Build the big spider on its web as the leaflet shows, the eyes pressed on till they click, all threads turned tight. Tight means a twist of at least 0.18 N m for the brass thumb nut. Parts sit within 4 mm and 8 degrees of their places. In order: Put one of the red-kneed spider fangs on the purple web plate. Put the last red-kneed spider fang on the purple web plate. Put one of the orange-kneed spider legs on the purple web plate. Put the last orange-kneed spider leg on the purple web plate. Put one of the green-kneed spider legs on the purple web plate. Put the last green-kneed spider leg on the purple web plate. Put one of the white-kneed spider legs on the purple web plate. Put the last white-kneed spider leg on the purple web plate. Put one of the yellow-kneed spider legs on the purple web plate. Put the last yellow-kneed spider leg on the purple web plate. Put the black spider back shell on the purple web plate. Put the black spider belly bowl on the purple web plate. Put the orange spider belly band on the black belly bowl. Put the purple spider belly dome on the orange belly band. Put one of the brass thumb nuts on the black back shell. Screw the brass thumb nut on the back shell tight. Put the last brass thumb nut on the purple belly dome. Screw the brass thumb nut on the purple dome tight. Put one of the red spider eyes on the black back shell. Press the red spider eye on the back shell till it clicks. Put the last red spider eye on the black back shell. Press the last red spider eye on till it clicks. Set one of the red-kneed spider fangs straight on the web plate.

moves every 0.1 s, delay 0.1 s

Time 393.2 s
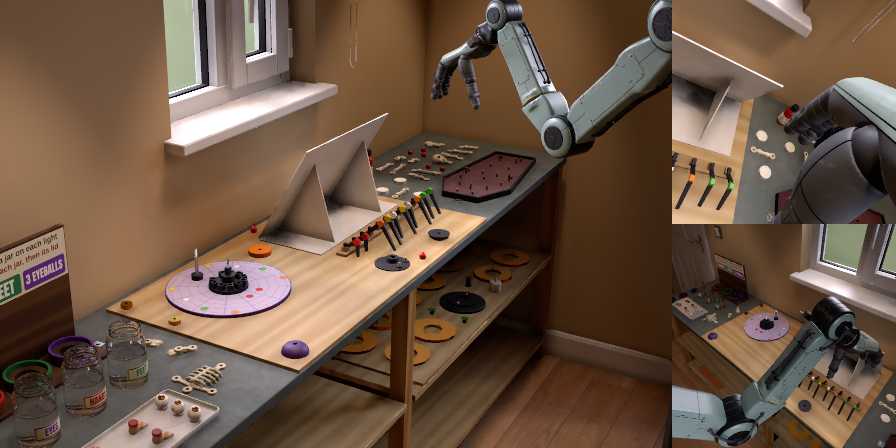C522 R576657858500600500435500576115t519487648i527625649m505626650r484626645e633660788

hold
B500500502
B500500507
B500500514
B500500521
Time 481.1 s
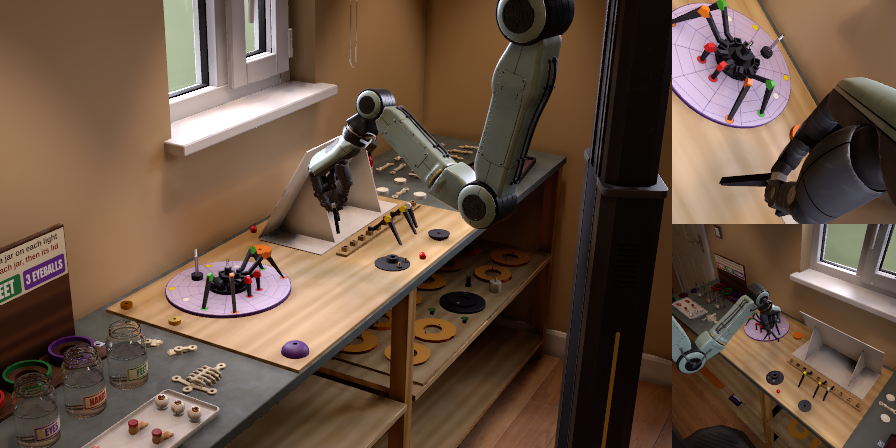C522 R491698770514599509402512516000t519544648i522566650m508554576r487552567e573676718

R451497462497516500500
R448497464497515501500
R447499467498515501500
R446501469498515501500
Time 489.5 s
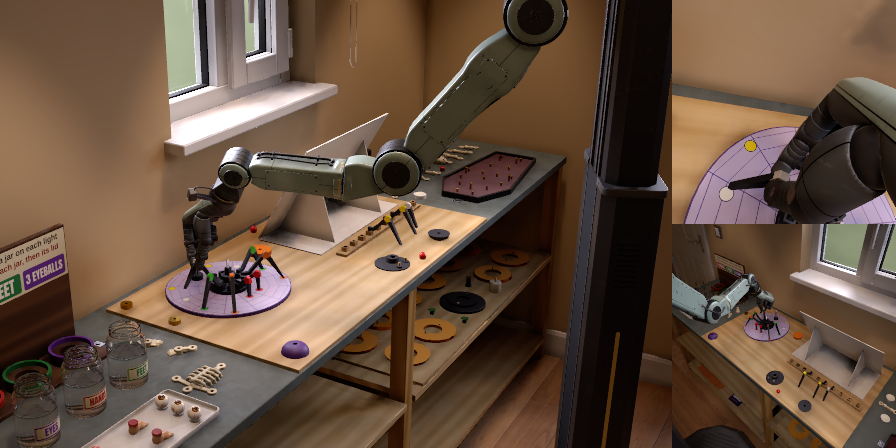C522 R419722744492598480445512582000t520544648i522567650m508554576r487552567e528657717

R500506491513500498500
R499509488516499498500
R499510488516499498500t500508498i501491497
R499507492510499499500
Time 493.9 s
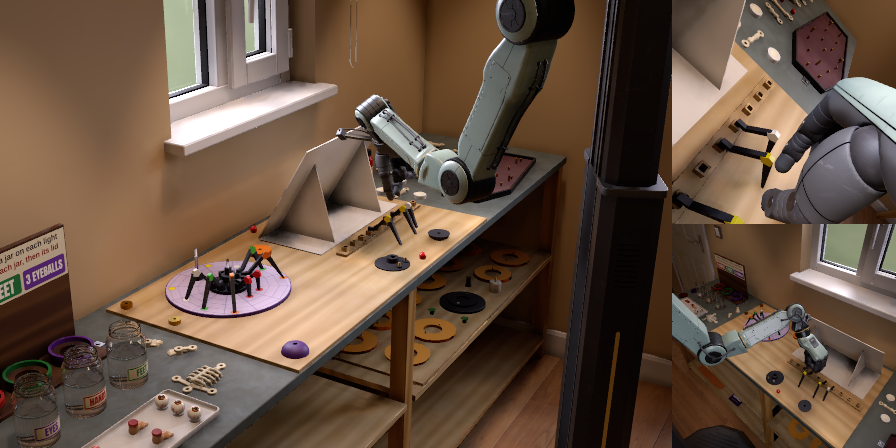C522 R539713837509599492550503587008t519537648i521576650m508552589r487548580e567669742

R522510543501503498500
R515511531502501498500
R508510519
R503506509
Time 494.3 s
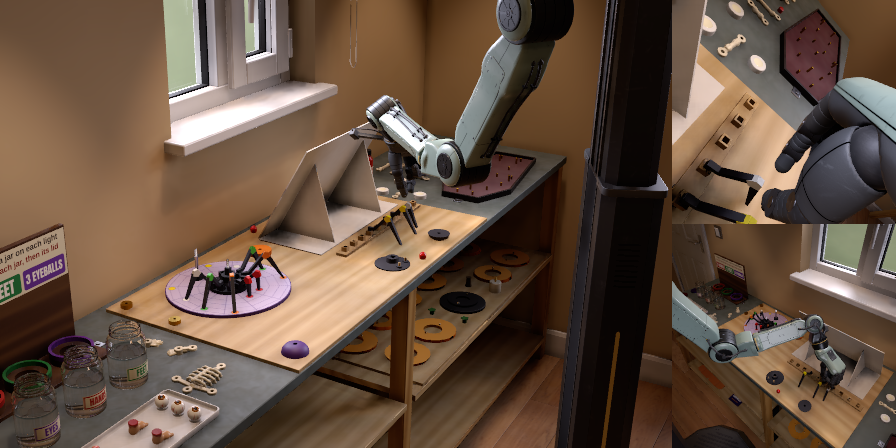C522 R546717852512599492552501585008t519537648i521576650m508552589r487548580e566665751

R501502503
hold
hold
R501507500
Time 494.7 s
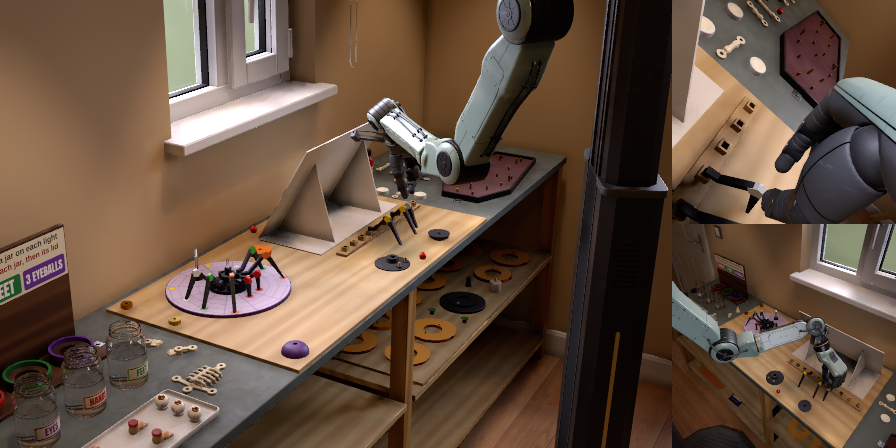C522 R546718852512599492552500585008t519537648i521576650m508552589r487548580e566665751

R501514500499501501500
R501517500
R500515500
R500513500
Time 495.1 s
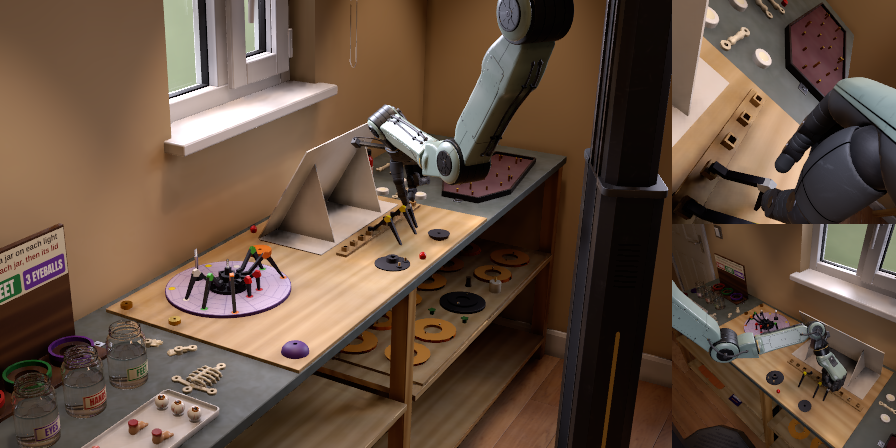C522 R547725852511599491553502585008t519537648i521576650m508552589r487548580e566664752

R500510499t500501500i500499500
R500505500t500504500i500496500
R500502500
Rt500504500i500495500
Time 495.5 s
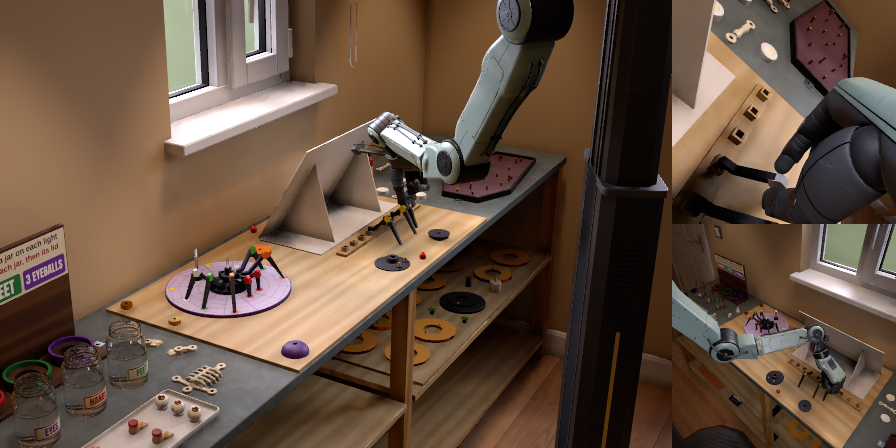C522 R547727852511599491553502585004t519540648i521573650m508552589r487548580e566664752

R500500500t500503500i500495500
Rt500503500
Rt500503500i501495500
Rt500504500i501495500
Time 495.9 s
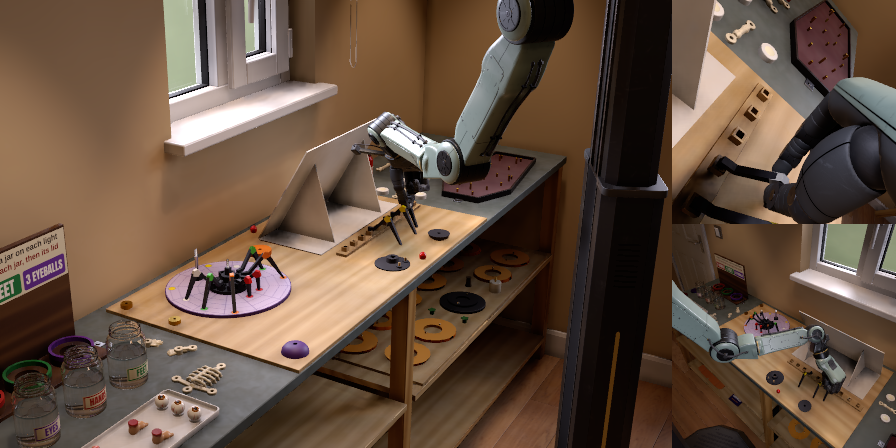C522 R547727852511599491553502585000t519543648i522568650m508552589r487548580e566664752

Rt500499500i500499500
R500496499t500504499i500496498m500500499r500500499
R500491499t501508498i501493497m500500496r500500496
R500488500t501510497i501491497
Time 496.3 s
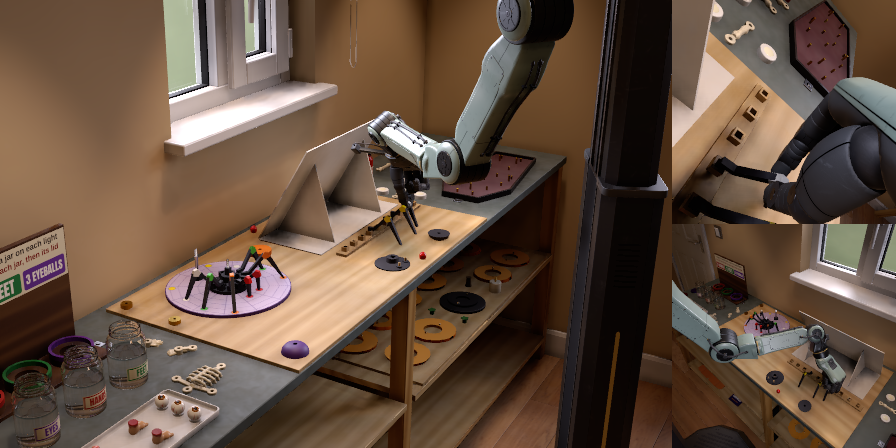C522 R547725852511599492553502585000t519543649i522567650m508552588r487549578e566665752

R500486499m500500496r500500496
R499479495500499500500t501510497i502490497m500500496r500500497
R497473490501496500500m500500496r500500497
R492471481501488500500m500500496r500500497
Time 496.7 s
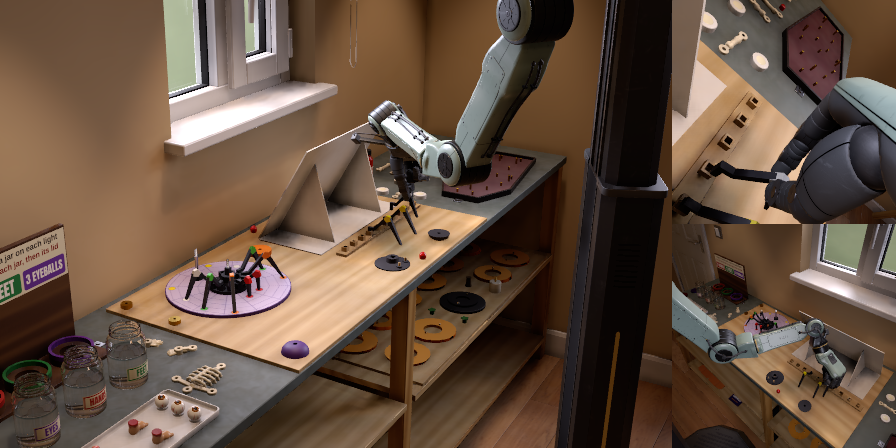C522 R546715849511599493549501587000t519545648i522566650m508552582r487549573e567666749

R488472473501481499500m500500496r500501497
R482473466502476499500
R474475459503473499500t502509497m500500497r500501497
R467478454503471498500
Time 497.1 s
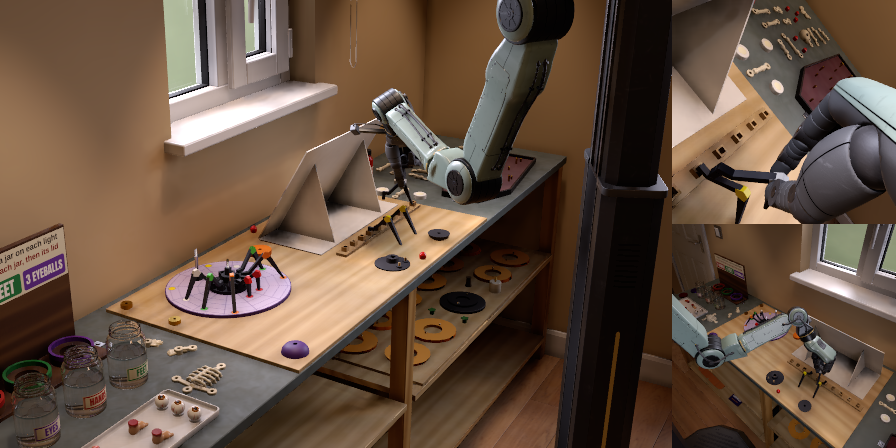C522 R538704836513599501519497598000t519545648i522566650m508552579r487550570e572673735

R463482452503472499500m500501498r500501498
R459485453503474499500
R458488454503475499500m500501498r500502499
R456491455502476500500
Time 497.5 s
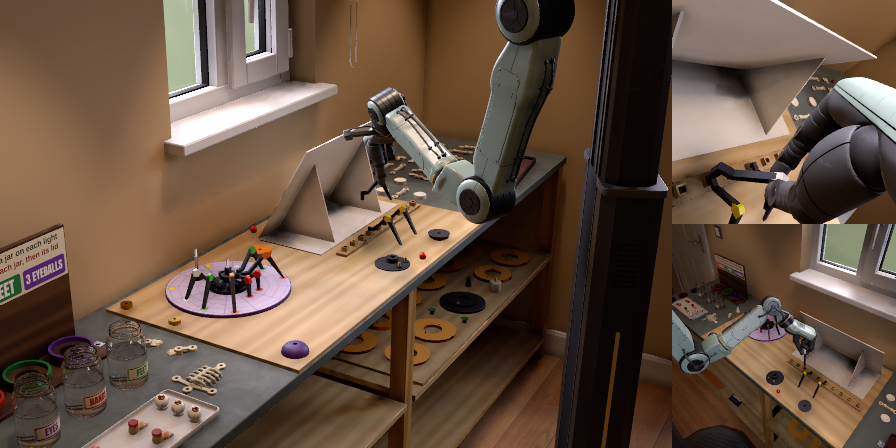C522 R521697816513598512479491597000t519545648i522566650m508553576r487551568e576676721

R454493457502477500500
R453495459503478500500
R451497460503478501500
R450500461503478501500
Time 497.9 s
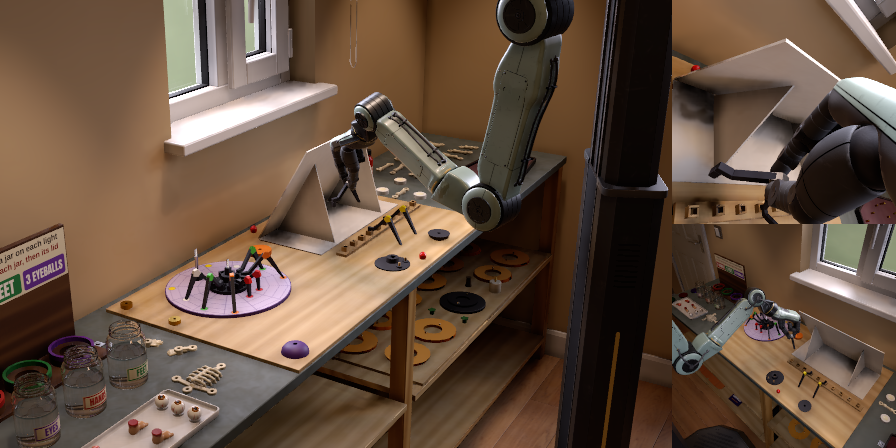C522 R500694799508597521448487584000t519545648i522566650m508554575r487552568e577677716

R449502463503479501500
R448503465503480501500
R447506466503479501500
R446509469503479501500
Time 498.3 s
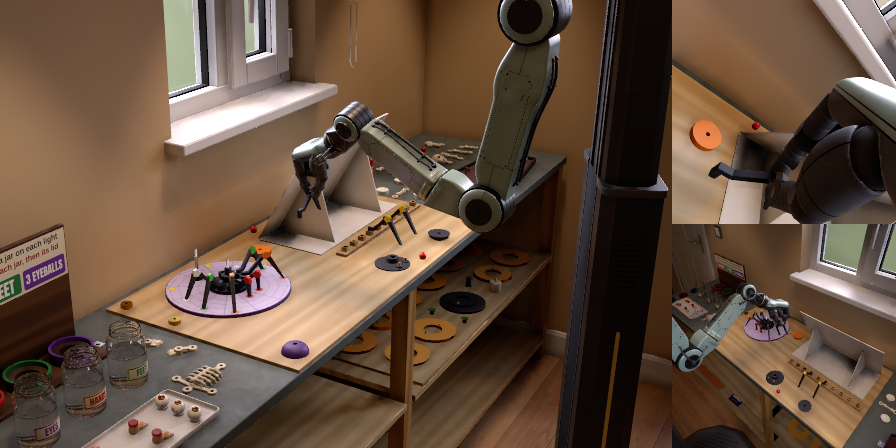C522 R477695784501596528425483563000t519545648i522566650m508554575r487552568e573676715

R445512472503479502500
R445516476503478502500
R445520480504477502500
R450524485504477502500
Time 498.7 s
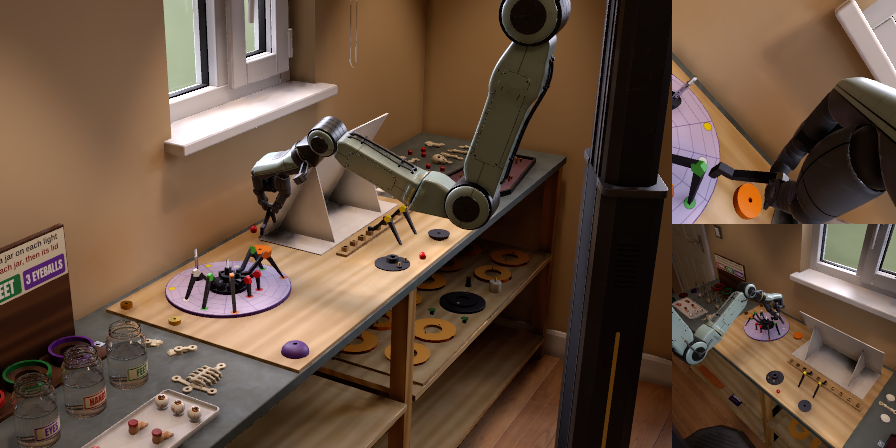C522 R450703773489594533407479531000t519545648i522566650m508554575r487552568e564674717

R459527490503479503500
R471526496502484503500
R484522499501491502500
R493515500
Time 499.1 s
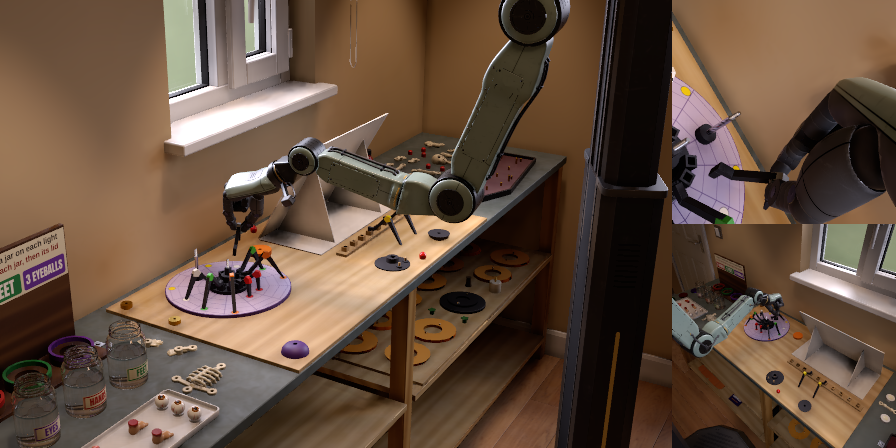C522 R439713771481593532404476512000t519545648i522566650m508554575r487552568e558672720

R498507500t503509498
hold
hold
hold
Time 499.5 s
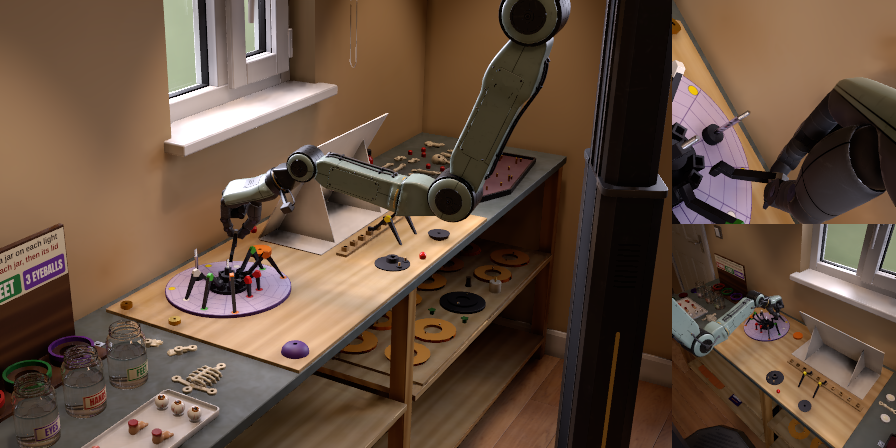C522 R439714771481593532404476512000t520544649i523566650m508554575r487552568e558672720

R500504500500502500500
R500508500499503500500
R500509500499502500500
R499509500
